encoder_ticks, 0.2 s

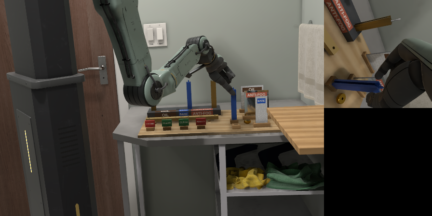R joints -20 10 103 -8 -62 -42, 670 169 150, 47 -38 -79, 65 76 2, 19, tips 20 29 149, 20 82 150, 8 52 90, -13 48 80. Torso joints 721. Base. Camera -390 -937 444, 53 82 -23, 83 -56 -7
1819,2167,3216,1962,1341,1572,19,20,29,149,20,82,150,8,52,90,-13,48,80,721,0,0,2048

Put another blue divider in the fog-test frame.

1824,2166,3206,1966,1354,1568,13,20,33,149,20,76,150,8,52,90,-13,48,79,721,0,0,2048
